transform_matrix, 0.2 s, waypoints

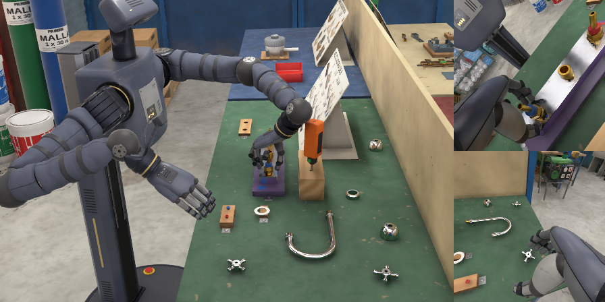R 410 -425 173, 20 46 -86, 92 -40 0, 70, tips 15 4 125, 21 89 125, 4 89 125, -13 89 121, -27 90 109. L 495 -27 69, 0 0 -100, 98 -19 0, 39, tips 15 -20 124, 24 -74 125, 6 -73 125, -10 -40 64, -21 -39 58. Base. Camera 825 -1474 838, -27 86 -43, 96 28 -6
right matrix: 0.342 0.918 0.202 0.410 0.793 -0.397 0.462 -0.425 0.504 0.002 -0.863 0.173; gripper: 0.070; thumb: 0.015 0.004 0.125; index: 0.021 0.089 0.125; middle: 0.004 0.089 0.125; ring: -0.013 0.089 0.121; little: -0.027 0.090 0.109
left matrix: 0.190 0.982 0.003 0.495 0.982 -0.190 -0.004 -0.027 -0.003 0.003 -1.000 0.069; gripper: 0.039; thumb: 0.015 -0.020 0.124; index: 0.024 -0.074 0.125; middle: 0.006 -0.073 0.125; ring: -0.010 -0.040 0.064; little: -0.021 -0.039 0.058
base: 0.000 0.000 0.000

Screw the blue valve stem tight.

right matrix: 0.343 0.918 0.201 0.409 0.793 -0.397 0.461 -0.425 0.503 0.002 -0.864 0.173; gripper: 0.071; little: -0.027 0.091 0.109
left matrix: -0.270 0.963 0.003 0.495 0.963 0.270 -0.005 -0.025 -0.005 0.001 -1.000 0.068; thumb: 0.016 -0.019 0.124; ring: -0.010 -0.040 0.066; little: -0.021 -0.039 0.059
